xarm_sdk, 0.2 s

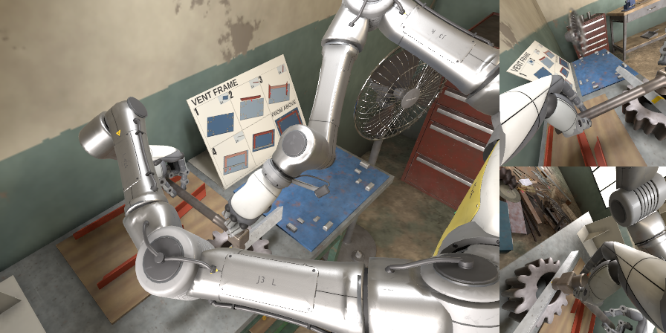R 495 166 203, 42 -3 -91, 6 100 0, 12, tips 15 30 134, 17 70 135, 7 47 71, -11 44 63. L 701 152 176, -26 2 -97, 6 100 0, 6, tips 16 -35 134, 17 -65 135, 7 -48 67, -11 -47 60. Base. Camera 177 543 834, 44 -58 -68, -79 -61 0
right.set_servo_cartesian([494.7, 165.7, 203.3, -179.9, 24.7, 176.4])
right.set_gripper_position(102)
right.move_thumb(15.2, 29.9, 134.0)
right.move_index(16.7, 70.0, 135.3)
right.move_middle(7.4, 46.9, 71.2)
right.move_ring(-10.8, 44.1, 63.1)
left.set_servo_cartesian([700.9, 152.0, 176.1, 180.0, -14.9, 176.5])
left.set_gripper_position(47)
left.move_thumb(16.0, -34.8, 133.9)
left.move_index(17.1, -65.1, 135.1)
left.move_middle(6.8, -48.3, 67.4)
left.move_ring(-11.1, -47.0, 60.2)
base.move(0.0, 0.0, 0.0)

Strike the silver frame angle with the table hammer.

right.set_servo_cartesian([510.9, 164.3, 254.3, -179.9, 24.9, 176.3])
right.set_gripper_position(0)
right.move_thumb(20.0, 70.0, 116.0)
right.move_index(24.2, 30.6, 115.1)
right.move_middle(7.4, 47.9, 68.3)
right.move_ring(-10.8, 44.5, 61.1)
left.set_servo_cartesian([700.6, 151.3, 177.6, 179.9, -14.9, 176.4])
left.set_gripper_position(0)
left.move_thumb(16.0, -73.8, 114.9)
left.move_index(24.8, -26.1, 113.1)
left.move_middle(6.7, -48.3, 67.3)
base.move(0.1, 0.0, 0.0)
